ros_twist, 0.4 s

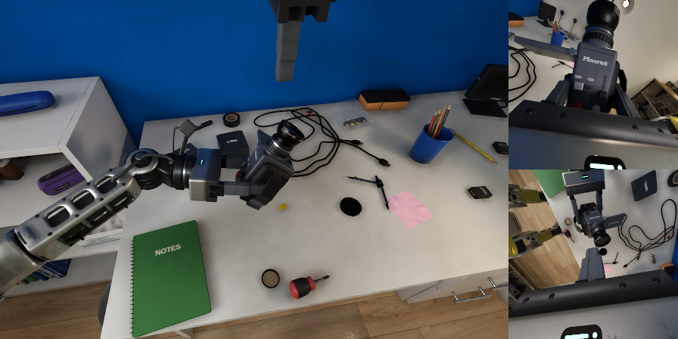R 420 -19 399, -1 0 -100, 99 15 -1, 0. L 408 12 190, 6 -99 -11, -96 -9 28, 68. Base. Head 3 50. Camera 117 4 557, 64 3 -77, 5 -100 0

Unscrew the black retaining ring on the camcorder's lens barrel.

right_twist: {linear: {x: 0.011, y: 0.025, z: -0.012}, angular: {x: 0.00, y: 0.00, z: 0.00}}
right_gripper: {position: 0.000}
left_twist: {linear: {x: 0.017, y: -0.005, z: 0.037}, angular: {x: -0.55, y: -0.37, z: 0.27}}
left_gripper: {position: 0.057}
cmd_vel: {linear: {x: 0.000, y: 0.000}, angular: {z: 0.000}}
head: {pan: 0.00, tilt: 0.00}
